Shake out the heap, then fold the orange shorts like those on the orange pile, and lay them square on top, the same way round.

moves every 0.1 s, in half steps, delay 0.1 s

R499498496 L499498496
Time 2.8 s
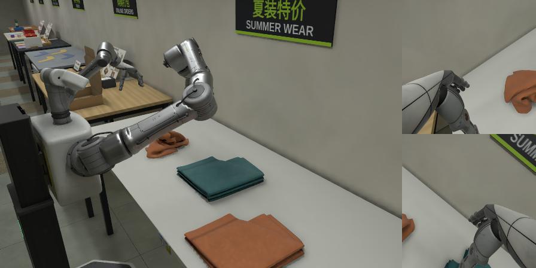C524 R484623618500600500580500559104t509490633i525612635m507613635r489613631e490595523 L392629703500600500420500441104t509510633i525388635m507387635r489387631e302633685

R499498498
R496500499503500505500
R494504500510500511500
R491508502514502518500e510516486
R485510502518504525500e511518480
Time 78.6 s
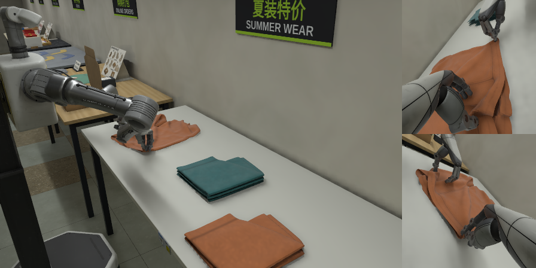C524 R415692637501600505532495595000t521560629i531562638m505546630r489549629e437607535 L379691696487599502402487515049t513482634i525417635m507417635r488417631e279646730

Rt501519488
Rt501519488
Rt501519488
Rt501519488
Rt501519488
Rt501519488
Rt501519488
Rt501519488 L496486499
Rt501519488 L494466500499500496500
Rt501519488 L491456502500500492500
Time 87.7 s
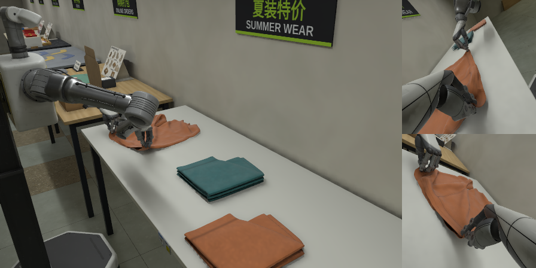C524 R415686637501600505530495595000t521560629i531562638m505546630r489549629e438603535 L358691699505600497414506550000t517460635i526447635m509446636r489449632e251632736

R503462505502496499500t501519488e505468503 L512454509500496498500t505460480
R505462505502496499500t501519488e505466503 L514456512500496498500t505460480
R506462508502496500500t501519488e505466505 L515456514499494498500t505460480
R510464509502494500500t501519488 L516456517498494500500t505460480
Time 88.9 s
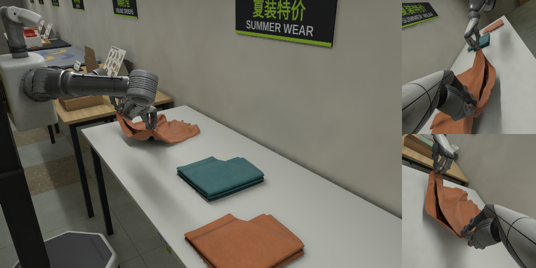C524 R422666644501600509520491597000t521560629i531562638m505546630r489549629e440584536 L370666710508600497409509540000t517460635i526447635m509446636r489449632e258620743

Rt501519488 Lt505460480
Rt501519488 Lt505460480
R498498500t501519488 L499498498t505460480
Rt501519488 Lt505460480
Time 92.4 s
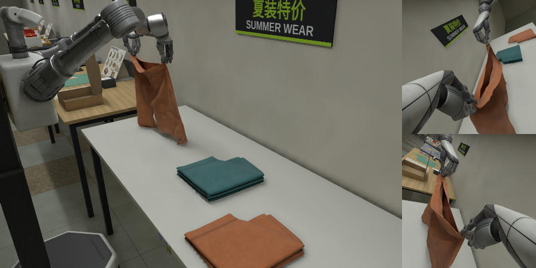C524 R447585665501599512512488599000t521560629i531562638m505546630r489549629e425527548 L395585735511599497405512528000t517460635i526447635m509445636r489449632e290580750

R505428503502498499500t501519488e495488513 L503426503t505460480
R506428501t501519488 L503426503500496498500t505460480
R504426501t501519488 L503426503t505460480
R502426500500498500500t501519488 L501426502500498498500t505460480
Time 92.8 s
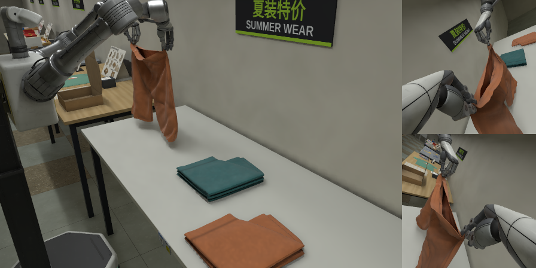C524 R448572666501599513511487599000t521560629i531562638m505546630r489549629e423525548 L396572736512599497404513526000t517460635i526447635m509445636r489449632e293573749

R502426500t501519488 L500424500500498498500t505460480
R500426498502498499500t501519488e491486518 L498424500500496498500t505460480
R499444498t501519488e492486515 L498442500t505460480
R497472497t501519488 L497472497t505460480
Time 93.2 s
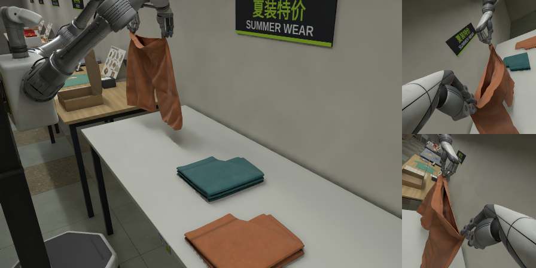C524 R449557666501599513510487599000t521560629i531562638m505546630r489549629e422522551 L397557737513599497404514524000t517460635i526447635m509445636r489449632e298565747

Rt501519488 Lt505460480
Rt501519488 Lt505460480
Rt501519488 Lt505460480
Rt501519488 Lt505460480
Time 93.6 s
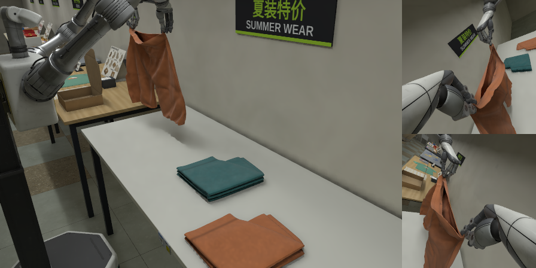C524 R449553666501599514510486599000t521560629i531562638m505546630r489549629e421521551 L397553737513599497404514523000t517460635i526447635m509445636r489449632e299563747

R497496495t501519488 Lt505460480
R496496493t501519488 L495494495t505460480
R498496493t501519488 Lt505460480
Rt501519488 Lt505460480
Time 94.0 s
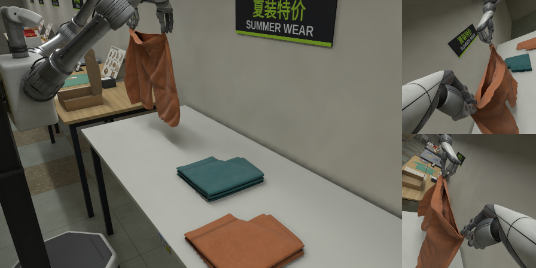C524 R449553666502599514510486599000t521560629i531562638m505546630r489549629e421521551 L396553736514599497404514523000t517460635i526447635m509445636r489449632e299563747

Rt501519488 Lt505460480
Rt501519488 Lt505460480
Rt501519488 Lt505460480
Rt501519488 Lt505460480
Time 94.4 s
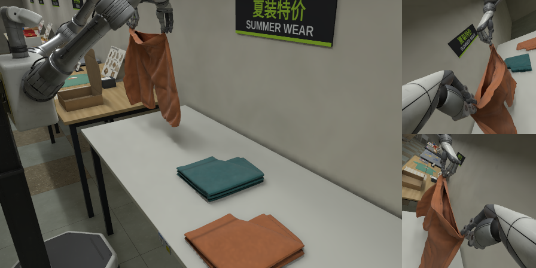C524 R449553666502599514510486599000t521560629i531562638m505546630r489549629e421521551 L396553736514599497404514523000t517460635i526447635m509445636r489449632e299563747

Rt501519488 Lt505460480
Rt501519488 Lt505460480
Rt501519488 Lt505460480
Rt501519488 Lt505460480
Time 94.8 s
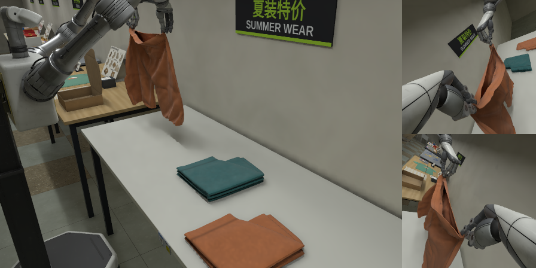C524 R449553666502599514510486599000t521560629i531562638m505546630r489549629e421521551 L396553736514599497404514523000t517460635i526447635m509445636r489449632e299563747

Rt501519488 Lt505460480
Rt501519488 Lt505460480
Rt501519488 Lt505460480
Rt501519488 Lt505460480
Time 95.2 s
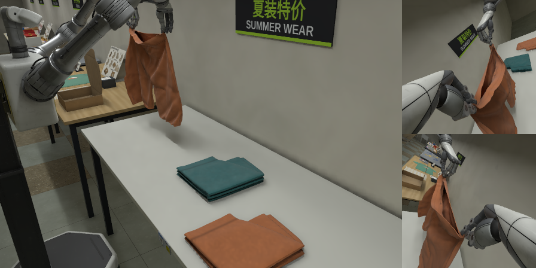C524 R449553666502599514510486599000t521560629i531562638m505546630r489549629e421521551 L396553736514599497404514523000t517460635i526447635m509445636r489449632e299563747

Rt501519488 Lt505460480
Rt501519488 Lt505460480
Rt501519488 Lt505460480
Rt501519488 Lt505460480
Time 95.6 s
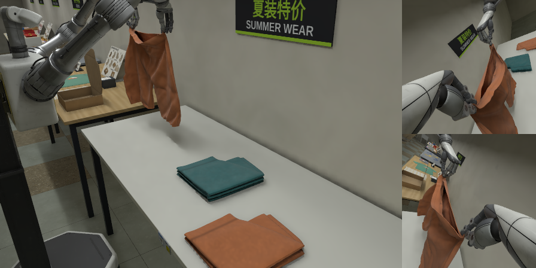C524 R449553666502599514510486599000t521560629i531562638m505546630r489549629e421521551 L396553736514599497404514523000t517460635i526447635m509445636r489449632e299563747

Rt501519488 Lt505460480
Rt501519488 Lt505460480
Rt501519488 Lt505460480
Rt501519488 Lt505460480
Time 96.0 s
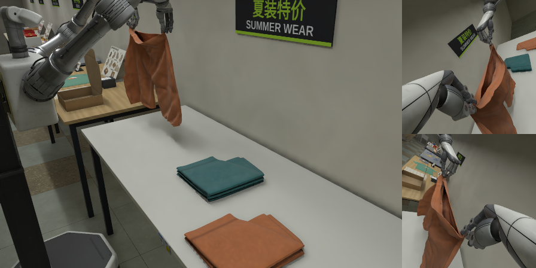C524 R449553666502599514510486599000t521560629i531562638m505546630r489549629e421521551 L396553736514599497404514523000t517460635i526447635m509445636r489449632e299563747

Rt501519488 Lt505460480
Rt501519488 Lt505460480
Rt501519488 Lt505460480
Rt501519488 Lt505460480
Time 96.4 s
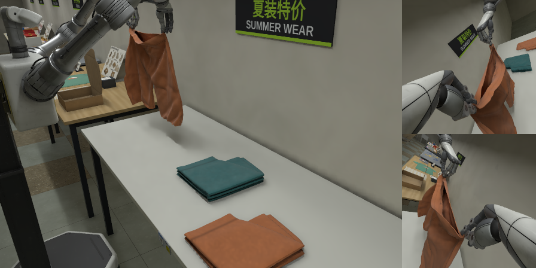C524 R449553666502599514510486599000t521560629i531562638m505546630r489549629e421521551 L396553736514599497404514523000t517460635i526447635m509445636r489449632e299563747

Rt501519488 Lt505460480
Rt501519488 Lt505460480
Rt501519488 Lt505460480
Rt501519488 Lt505460480
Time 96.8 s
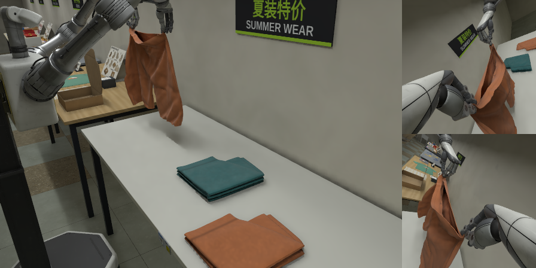C524 R449553666502599514510486599000t521560629i531562638m505546630r489549629e421521551 L396553736514599497404514523000t517460635i526447635m509445636r489449632e299563747

Rt501519488 Lt505460480
Rt501519488 Lt505460480
Rt501519488 Lt505460480
Rt501519488 Lt505460480
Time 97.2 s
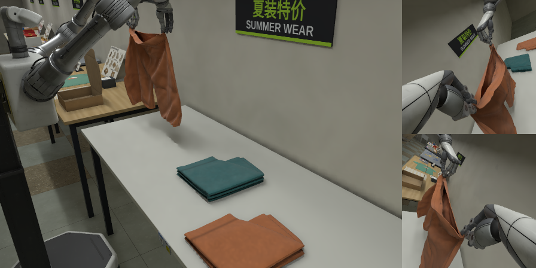C524 R449553666502599514510486599000t521560629i531562638m505546630r489549629e421521551 L396553736514599497404514523000t517460635i526447635m509445636r489449632e299563747

Rt501519488 Lt505460480
Rt501519488 Lt505460480
Rt501519488 Lt505460480
Rt501519488 Lt505460480
Rt501519488 Lt505460480
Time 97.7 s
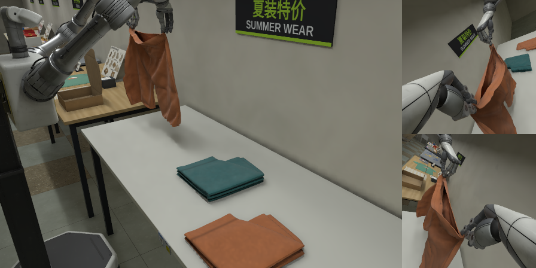C524 R449553666502599514510486599000t521560629i531562638m505546630r489549629e421521551 L396553736514599497404514523000t517460635i526447635m509445636r489449632e299563747

Rt501519488 Lt505460480
Rt501519488 Lt505460480
Rt501519488 Lt505460480
Rt501519488 Lt505460480
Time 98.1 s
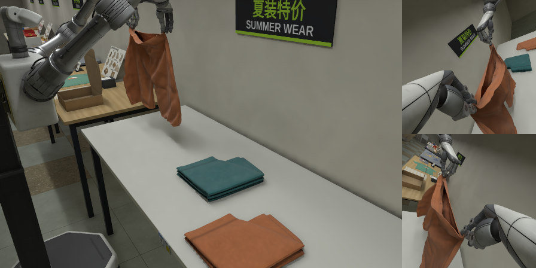C524 R449553666502599514510486599000t521560629i531562638m505546630r489549629e421521551 L396553736514599497404514523000t517460635i526447635m509445636r489449632e299563747

Rt501519488 Lt505460480
Rt501519488 Lt505460480
Rt501519488 Lt505460480
Rt501519488 Lt505460480
